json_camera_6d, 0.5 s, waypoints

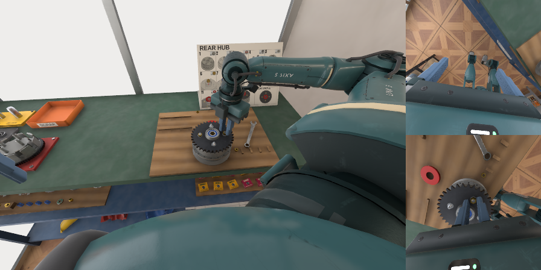R 78 -20 520, 0 69 73, 71 52 -49, 18. L -353 93 223, 0 69 73, 79 -45 42, 110. Base. Head -38 47. Camera 487, 0 -69 -73
{"right": {"position": [0.078, -0.020, 0.520], "rotation": [0.709, -0.513, 0.484, 0.705, 0.516, -0.485], "gripper": 0.018}, "left": {"position": [-0.353, 0.093, 0.223], "rotation": [-0.616, -0.573, 0.541, 0.788, -0.448, 0.423], "gripper": 0.110}, "base": [0.000, 0.000, 0.000], "head": [-0.662, 0.814]}

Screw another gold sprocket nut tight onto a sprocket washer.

{"right": {"position": [0.078, -0.020, 0.520], "rotation": [-0.331, -0.686, 0.648, 0.944, -0.238, 0.229], "gripper": 0.018}, "left": {"position": [-0.353, 0.093, 0.223], "rotation": [-0.616, -0.573, 0.541, 0.788, -0.448, 0.423], "gripper": 0.110}, "base": [0.000, 0.000, 0.000], "head": [-0.659, 0.813]}
